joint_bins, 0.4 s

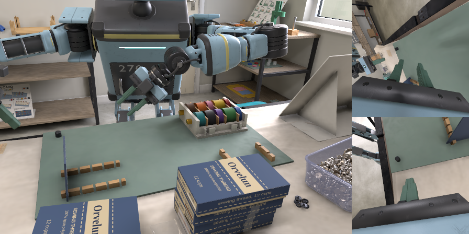R joints 110 65 -65 89 -67 95 -78, 516 -352 86, -12 48 -87, 97 25 0, 0. L joints 135 32 -101 118 96 -34 64, 447 -51 100, 5 -73 -68, 37 64 -67, 36. Torso joints 268. Base. Camera 1252 16 454, -89 10 -44, 9 100 2

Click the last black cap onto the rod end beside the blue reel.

129 128 128 128 128 129 129 0 122 98 135 104 128 125 74 83 126 128 128 128
